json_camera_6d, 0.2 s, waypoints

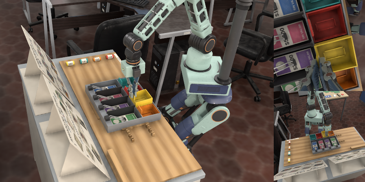R -19 10 1643, -1 78 62, 91 -25 33, 4. Base. Camera 1103, 7 -80 -60
{"arm": {"position": [-0.019, 0.010, 1.643], "rotation": [-0.412, -0.572, 0.709, 0.911, -0.249, 0.329], "gripper": 0.004}, "base": [0.000, 0.000, 0.000]}

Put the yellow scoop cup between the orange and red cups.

{"arm": {"position": [-0.017, 0.028, 1.658], "rotation": [-0.412, -0.574, 0.708, 0.909, -0.205, 0.363], "gripper": 0.000}, "base": [-0.001, 0.000, 0.000]}
